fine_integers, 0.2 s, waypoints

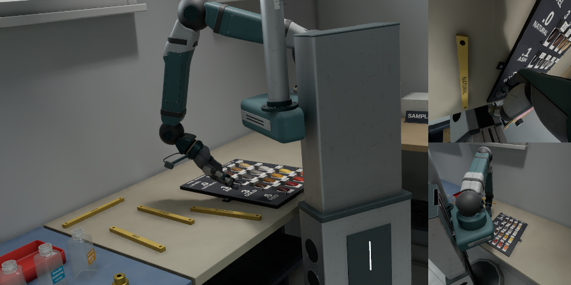R 169 233 73, -87 -36 -33, 48 -56 -67, 14, tips 15 26 124, 15 68 126, 6 43 74. Base. Camera -1137 708 582, 92 -31 -26, -34 -93 -11
16853,23331,7328,-19844,-13295,16587,1402,1537,2645,12396,1532,6764,12553,626,4329,7411,0,0,0

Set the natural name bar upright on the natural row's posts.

15707,24803,6826,-24007,-10738,14928,1391,1575,2696,12450,1524,6740,12548,621,4341,7435,-3,0,3
